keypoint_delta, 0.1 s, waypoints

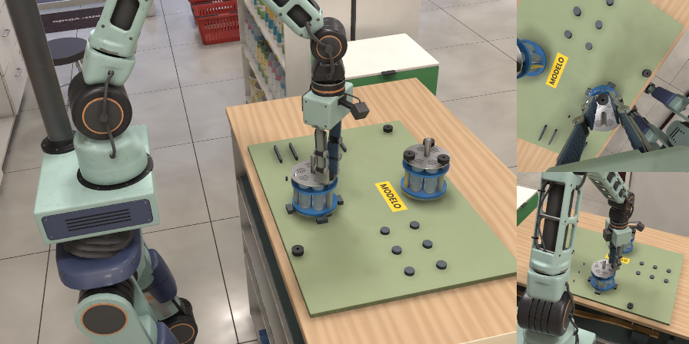R 98 700 1024, 0 100 0, -57 0 -82, 30. Base. Camera 832, -4 56 83, 100 7 0

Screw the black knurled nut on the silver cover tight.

R500499500478501504522501496 B500500500
